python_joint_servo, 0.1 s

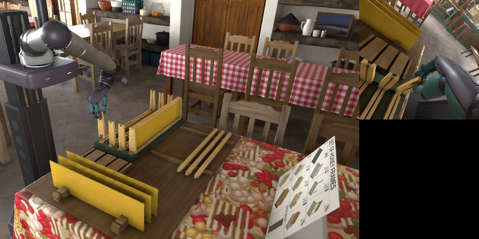R joints 22 75 61 119 92 -96 5, 376 48 939, 3 -3 -100, -4 -100 3, 5, tips 15 35 124, 25 54 126, 7 56 125, -10 43 56, -22 42 51. Torso joints 825. Base. Camera 1234 -802 1526, -41 79 -45, 88 48 5
arm.servo_j([0.387, 1.311, 1.064, 2.077, 1.600, -1.681, 0.094])
arm.gripper.move(0.005)
arm.move_thumb(0.015, 0.035, 0.124)
arm.move_index(0.025, 0.054, 0.126)
arm.move_middle(0.007, 0.056, 0.125)
arm.move_ring(-0.010, 0.043, 0.056)
arm.move_little(-0.022, 0.042, 0.051)
torso.move(0.825)
base.move(0.000, 0.000, 0.000)

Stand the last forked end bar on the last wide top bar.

arm.servo_j([0.372, 1.341, 1.037, 2.055, 1.589, -1.667, 0.119])
arm.gripper.move(0.000)
arm.move_thumb(0.018, 0.053, 0.118)
arm.move_index(0.022, 0.044, 0.122)
arm.move_middle(0.006, 0.048, 0.122)
